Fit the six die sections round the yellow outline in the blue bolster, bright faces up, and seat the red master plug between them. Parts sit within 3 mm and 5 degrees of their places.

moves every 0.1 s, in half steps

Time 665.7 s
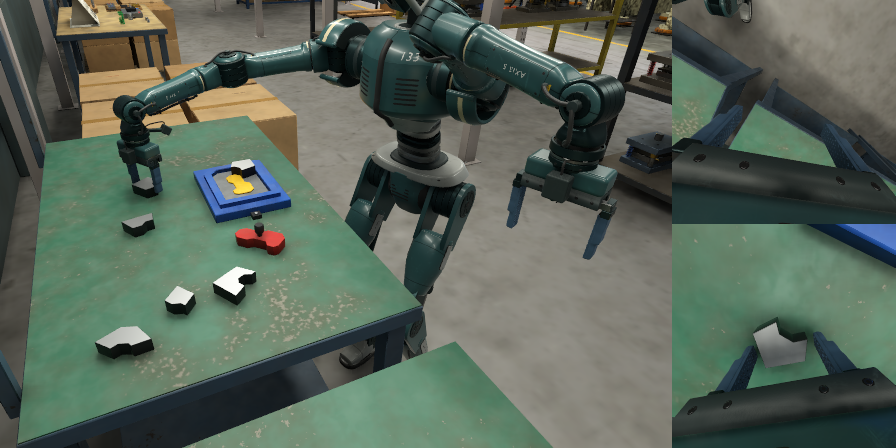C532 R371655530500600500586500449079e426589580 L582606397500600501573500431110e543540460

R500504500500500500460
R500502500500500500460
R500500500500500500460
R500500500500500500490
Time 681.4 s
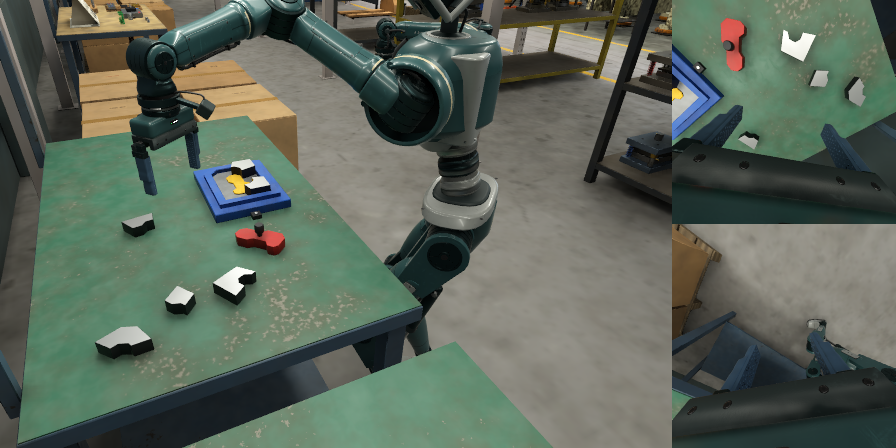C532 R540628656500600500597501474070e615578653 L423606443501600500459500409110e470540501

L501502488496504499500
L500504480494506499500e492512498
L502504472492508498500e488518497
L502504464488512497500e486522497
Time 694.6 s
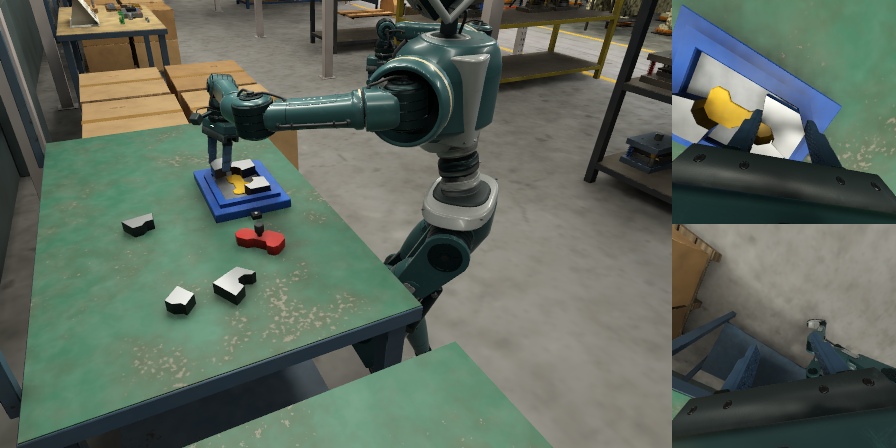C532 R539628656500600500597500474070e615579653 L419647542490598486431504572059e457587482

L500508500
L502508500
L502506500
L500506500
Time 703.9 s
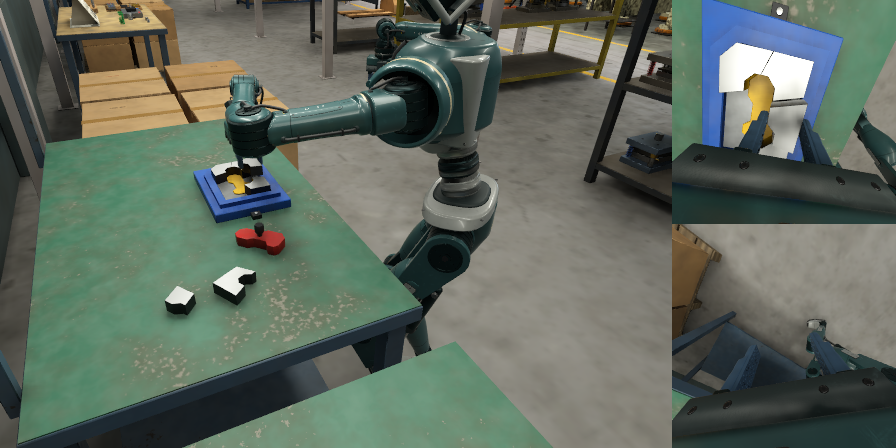C532 R539628656500600500597500474070e615579653 L442644539498600508590498543043e459587461

L500506500
L502506500
L502506500
L500508500
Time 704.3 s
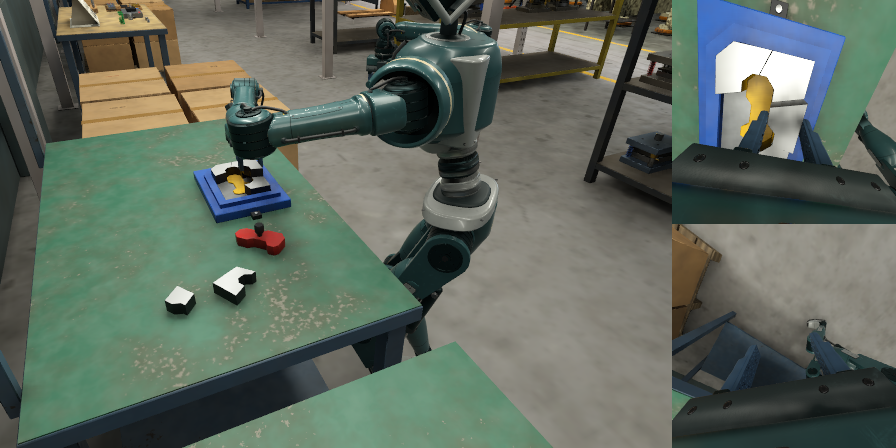C532 R539628656500600500597500474070e615579653 L442646539498600509590498543043e459588461

L500508498
L500508498
L500506498
L500506498
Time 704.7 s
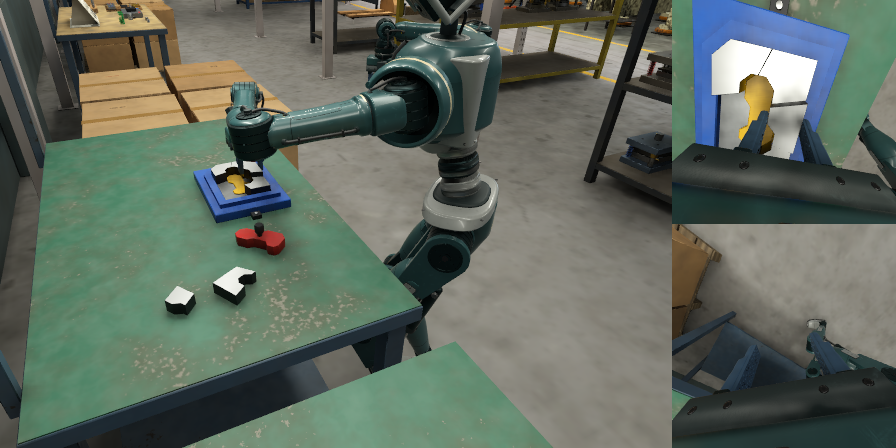C532 R539628656500600500597500474070e615579653 L442648539498600509590498543043e459589461

L500506500
L500508500
L500508500
L502506500
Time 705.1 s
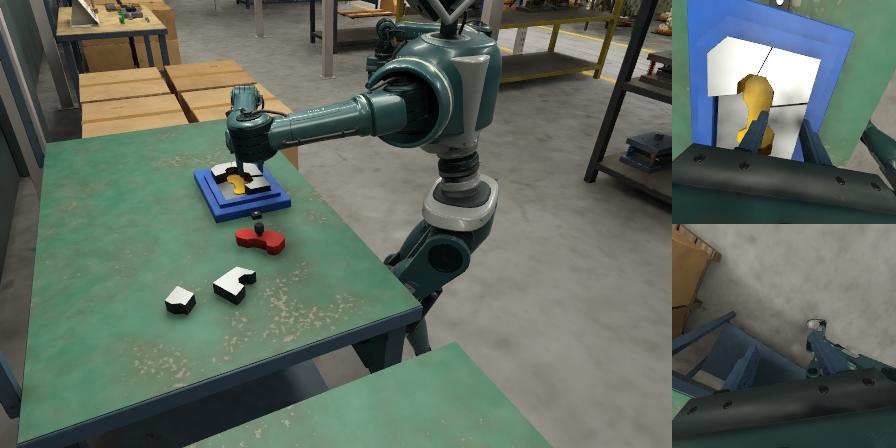C532 R539628656500600500597500474070e615579653 L442650539498600508590498543043e459590461

L502506500
L500504500
L500502500
L500502498
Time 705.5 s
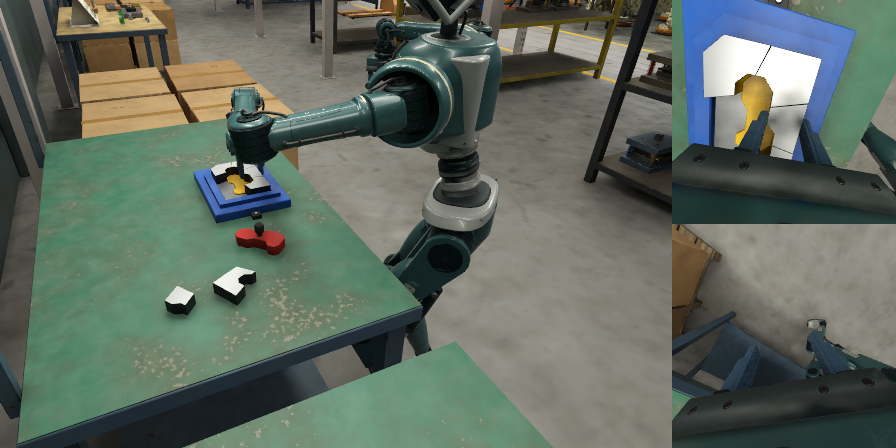C532 R539628656500600500597501474070e615579653 L442651539498600509590498543043e459591461

hold
hold
L500498500500500500500
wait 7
L500500500500500500510
L500500500500500500507
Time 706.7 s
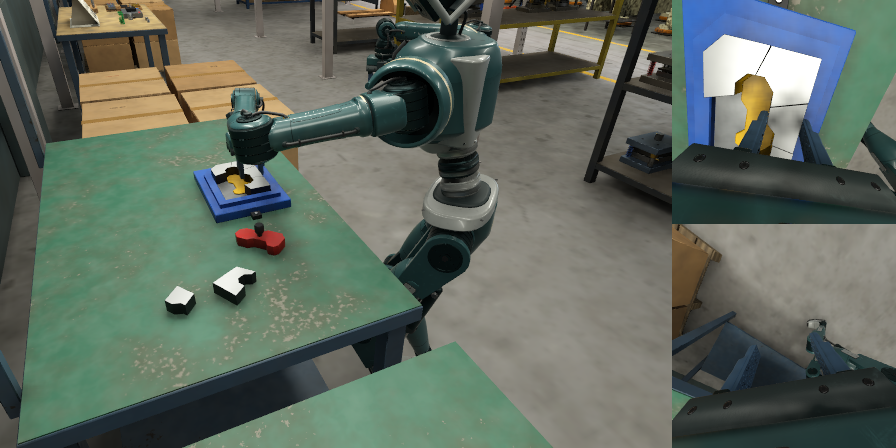C532 R539628656500600500597501474070e615579653 L442651539498600509590497543046e459591461

hold
hold
L500498500
L500490500
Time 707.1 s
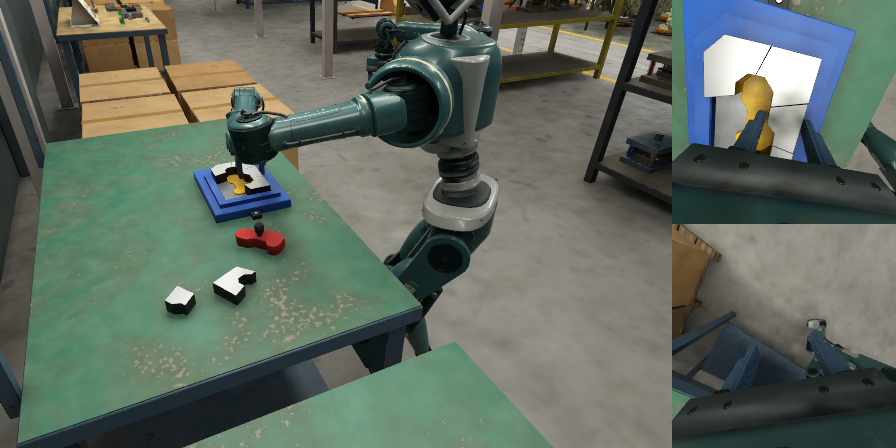C532 R539628656500600500597501474070e615579653 L442651539498600509590497543050e459591461

L500478500
L500464498498500500500
L501458494498498500540
L501466484500496500540
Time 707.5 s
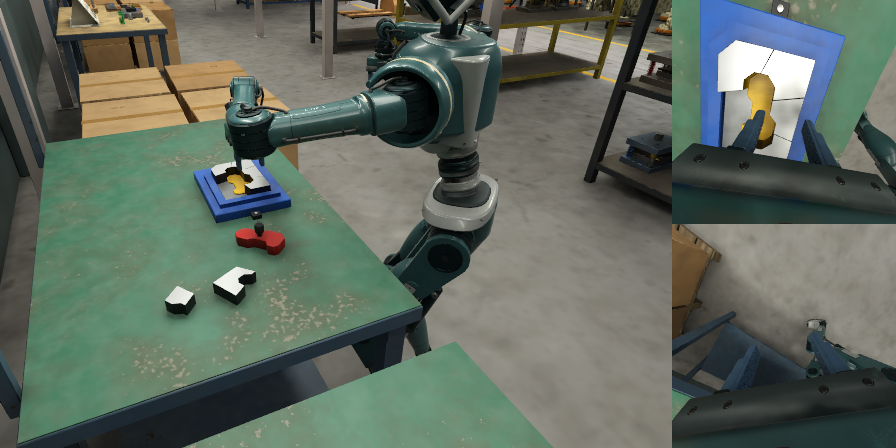C532 R539628656500600500597501474070e615579653 L442644538498600508590498544057e459588460

L502482464500492500540
L502492435498488500500
L502498413498484500500
L505500393498478498500
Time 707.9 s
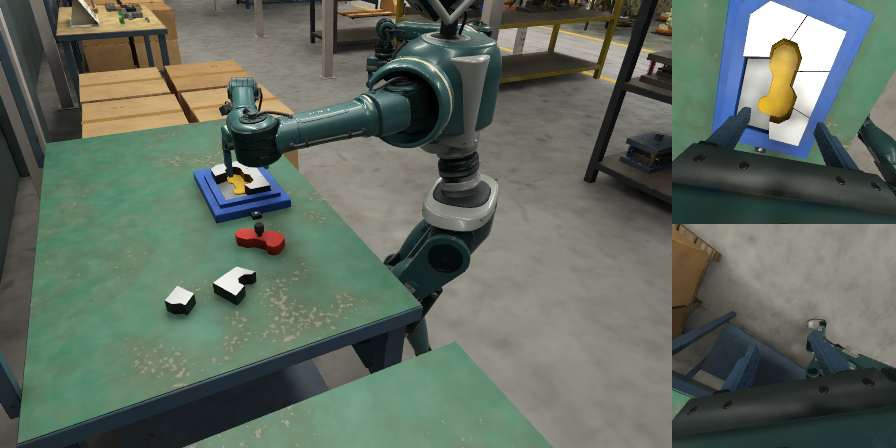C532 R539628656500600500597501474070e615579653 L443642523497600507585498553093e462587449

L506502378497476497500
L505502372496474499500
L507500373496474499500
L507500373497474497500
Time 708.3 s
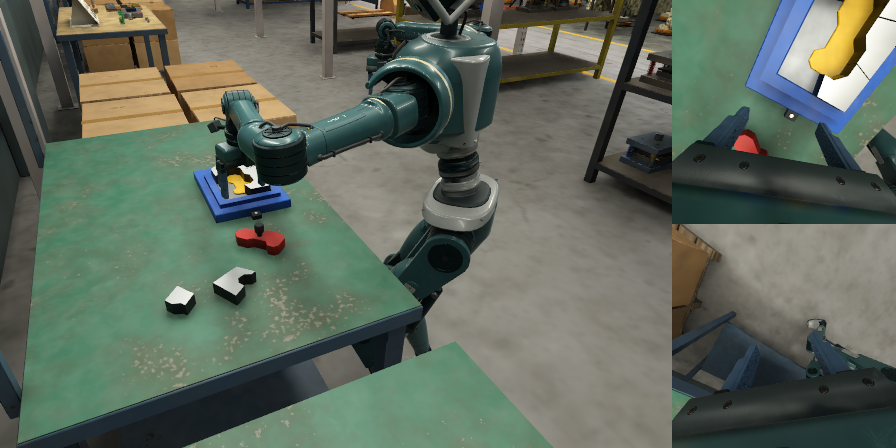C532 R539628656499600500597501474070e615579653 L444642500497600505575499566093e475585428

L507500373497476497500
L504500374497476497500
L504500374497476497500
L505502372497474497500
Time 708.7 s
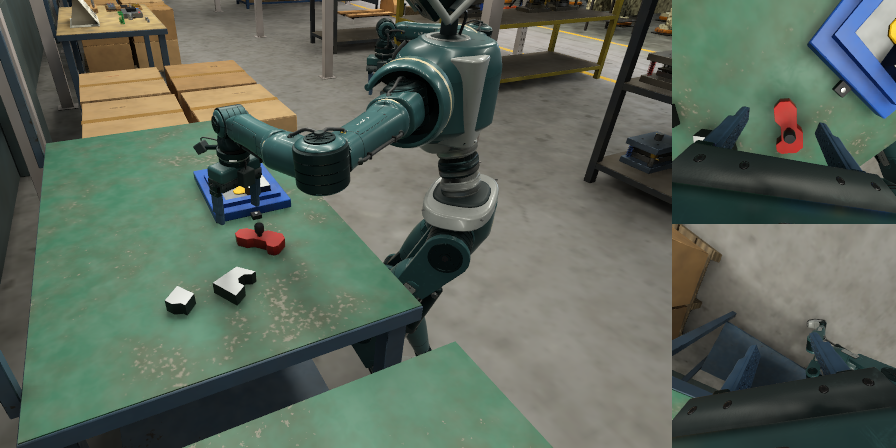C532 R539628656499600500597501474070e615579653 L446642473498600503562499579093e493581413

L507500373498474498500
L507500373498474500500
L506500377497476497500e569490472
L505500391497478497500
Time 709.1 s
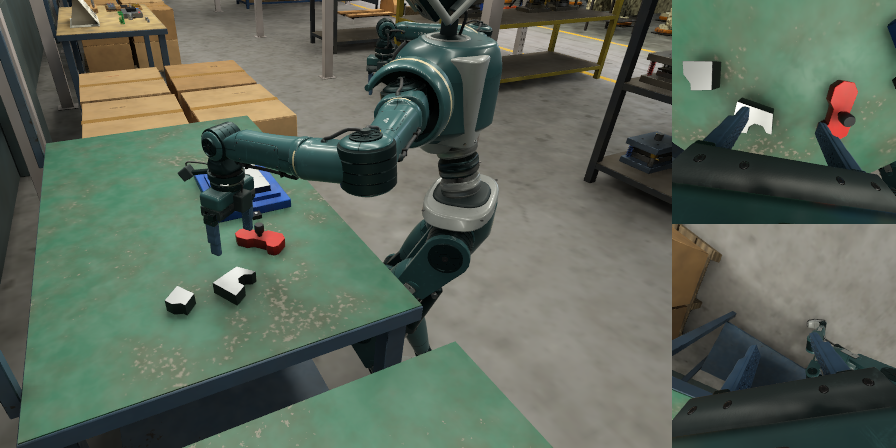C532 R540628656499600500597501474070e615579653 L448642443500600501544499590093e510577405

L505504411498482498500
L504520435498488500500
L502534460498492500500
L500530482
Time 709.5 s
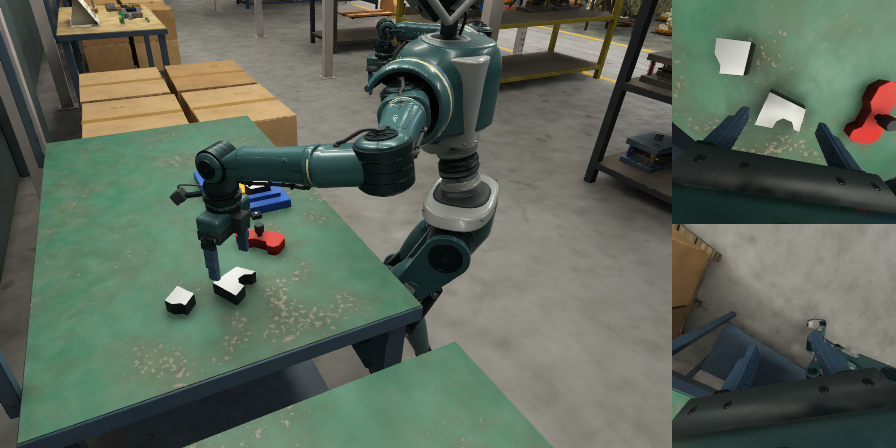C532 R539628656499600500597501474070e615580653 L448646431500600500536500593093e516576403

L499520494
L500510500
hold
hold
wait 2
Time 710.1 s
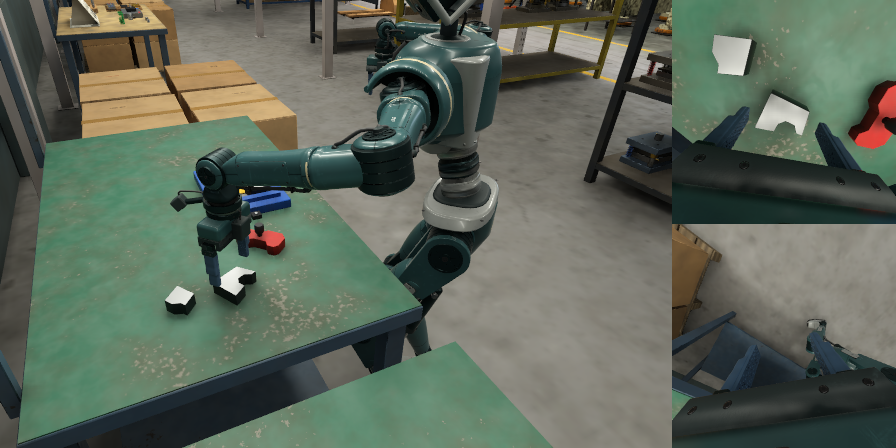C532 R539628656500600500597501474070e615580653 L448648431500600500536500593093e516576403

L498510502500500500497
L497520503
L499528504
L499530504
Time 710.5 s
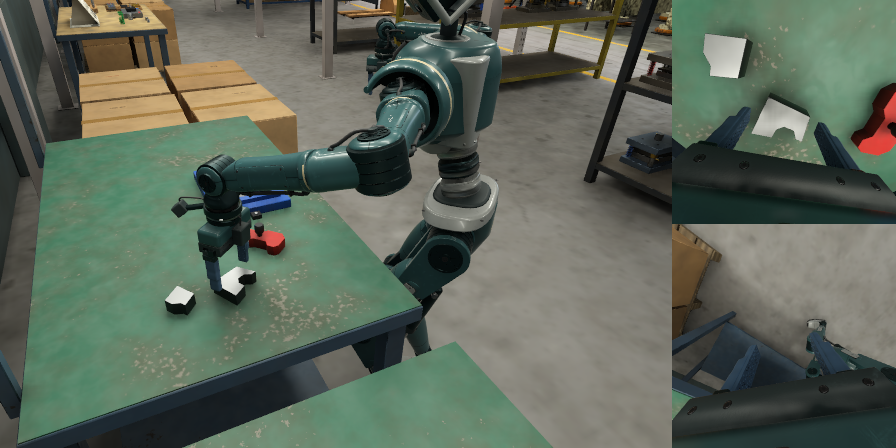C532 R539628656500600500597501474070e615580653 L448653431500600500536500593090e515576404

L500528502
L500522500
L500516500
L500510500500500500460
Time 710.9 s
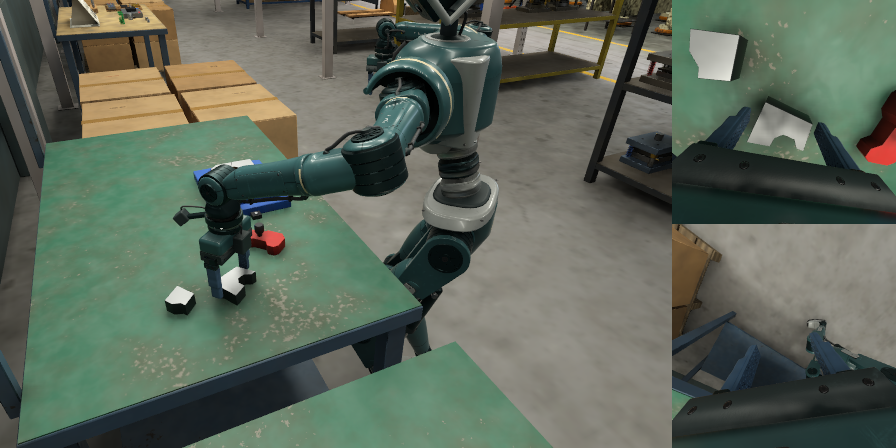C532 R539628656500600500597501474070e615580653 L448657431500600500536500593090e513576404

L500504500500500500460
L500500500500500500460
L500500500500500500460
L500500500500500500490
L500500500500500500490
L500498500500500500490
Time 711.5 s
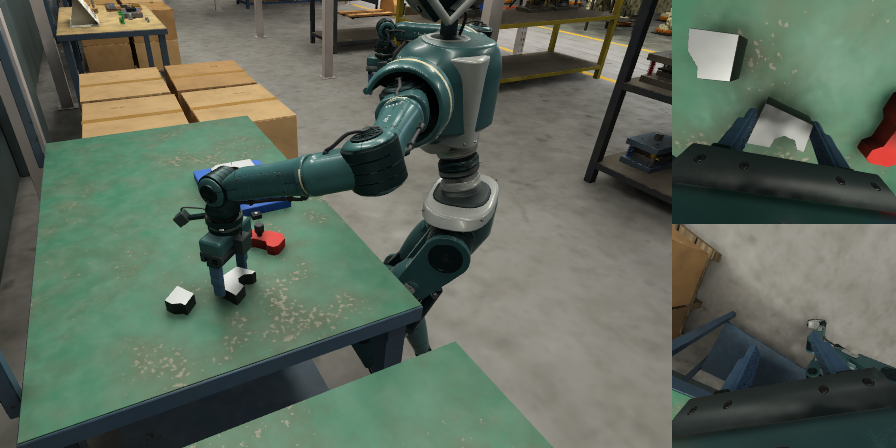C532 R539628656500600500597501474070e615580653 L448657431500600500536500593073e513576404

L500492500
L500482500
L500458500
L499436504e515502495
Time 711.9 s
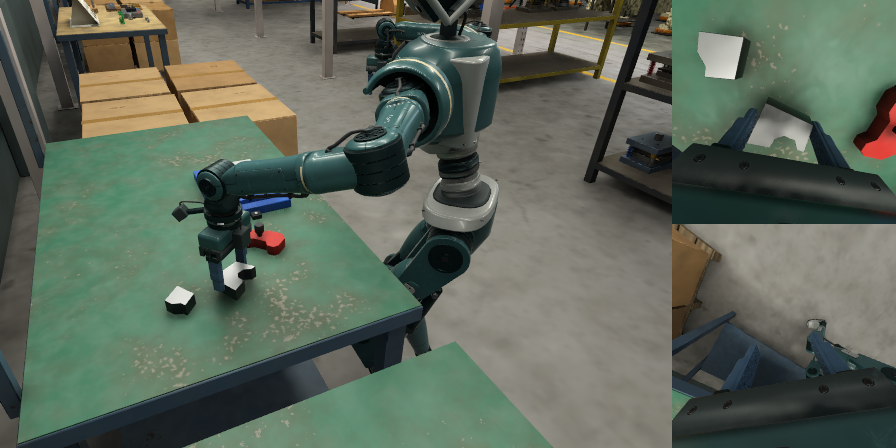C532 R539628656500600500597500474070e615580653 L448654431500600500536500593073e514576404

L496422518500494500500
L492424537500486500500
L488448565500476500500
L485474591500468500500
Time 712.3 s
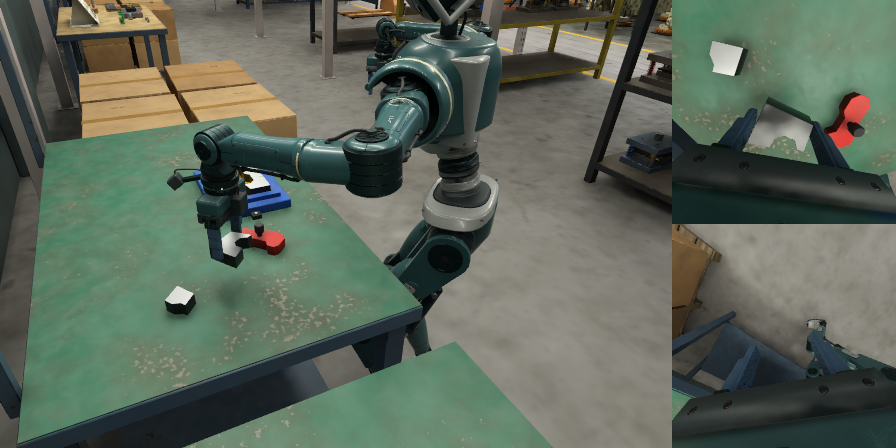C532 R539628656500600500597500474070e615579653 L446640441500600500524500597073e512577404

L480490612500462500500
L475494628502456500500
L474494633502452500500
L476494634502452500500
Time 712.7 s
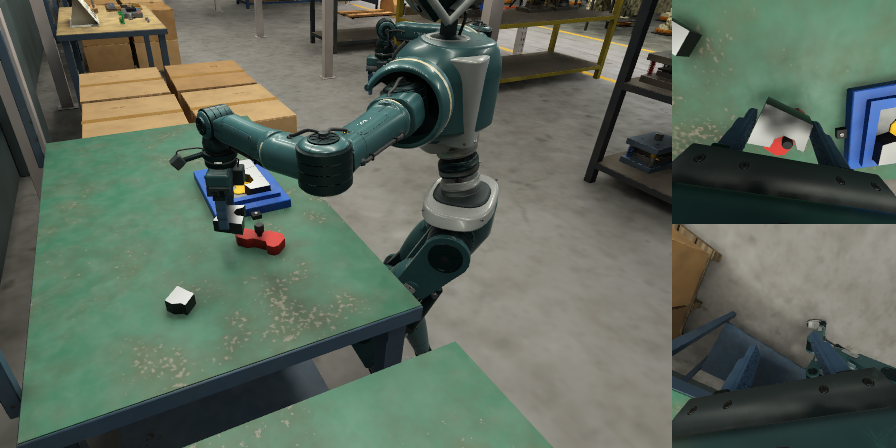C532 R539628656500600500597500474070e615579653 L440640468500600500491500600073e494581412

L476494634500452500500e403516571
L476496632500452500500e407510582
L476494634502452500500e413508592
L478494630502452500500e425512594
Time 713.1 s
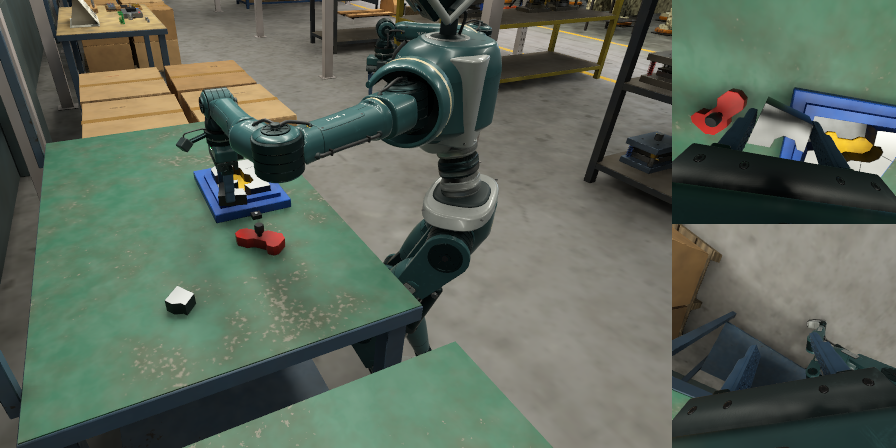C532 R539628656500600500597500474070e615579653 L435640492500600500462501592073e475584429

L479494616502458500500e438508591
L483496597502464500500
L487498569500474500500
L493500543500484500500
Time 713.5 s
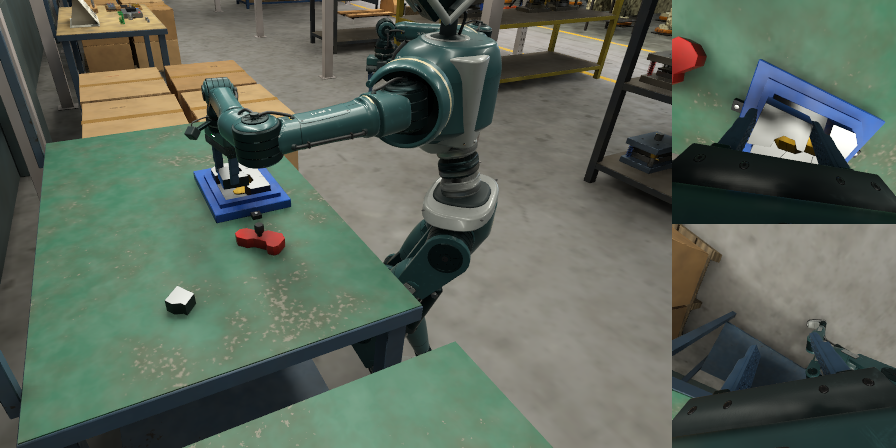C532 R539628657500600500597500474070e615579653 L431641514500600499438501578073e464586446

L496506520502492500500
L499510506
hold
L500500498
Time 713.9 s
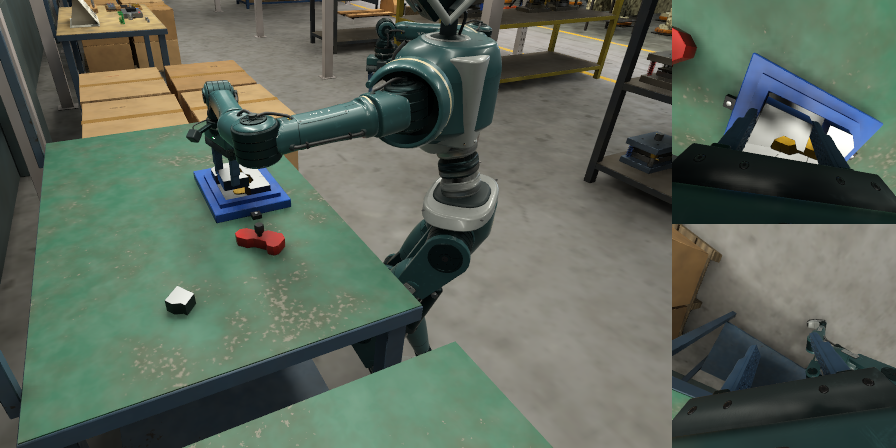C532 R539628656500600500597500474070e615579653 L431643516500600500436500577073e463587448

hold
hold
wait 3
L502496500498500498500
L504498501497500497500
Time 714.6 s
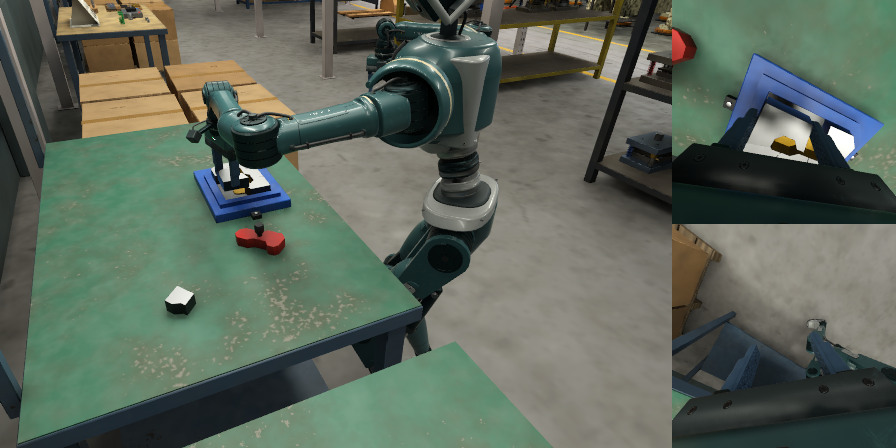C532 R539628656500600500597500474070e615579653 L431643516500600500436500577073e463587448

L503500503497500497500
L502502502
L502506500
L500506500
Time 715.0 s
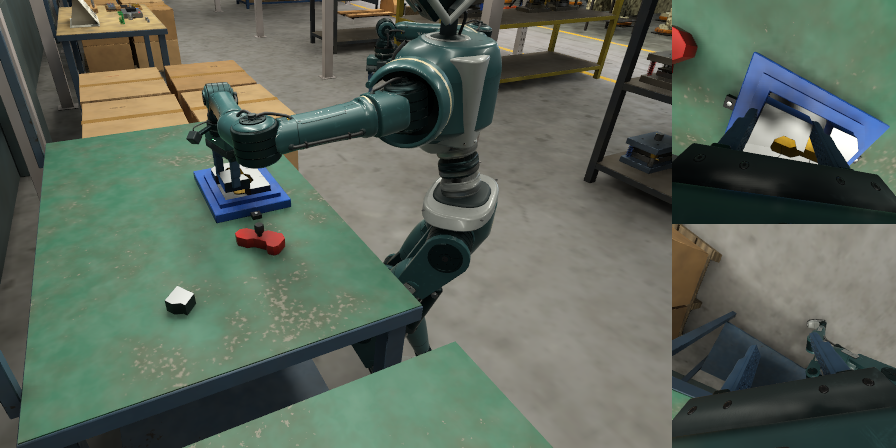C532 R539628656500600500597500474070e615579653 L431645516502600498436503577073e462587449

L500506500
L500506500
L502506500
L502506500
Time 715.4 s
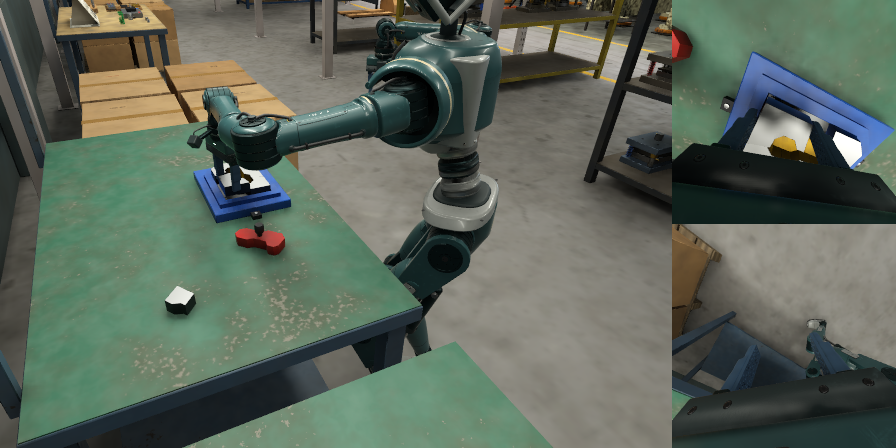C532 R539628656500600500597500474070e615579653 L431647516502600498436503577073e462588449

L502506500
L500506500
L500506500
L502506500
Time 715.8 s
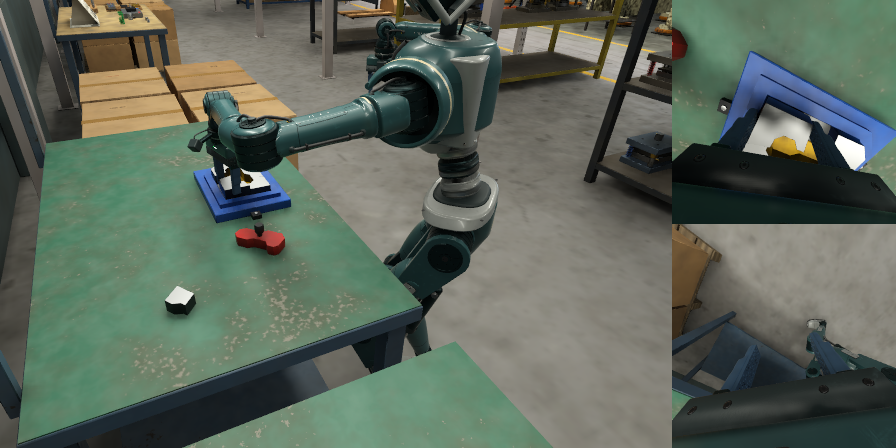C532 R539628656500600500597500474070e615579653 L431649516502600498436502577073e463589450

L502506500
L500506500
L500504500
L500502500
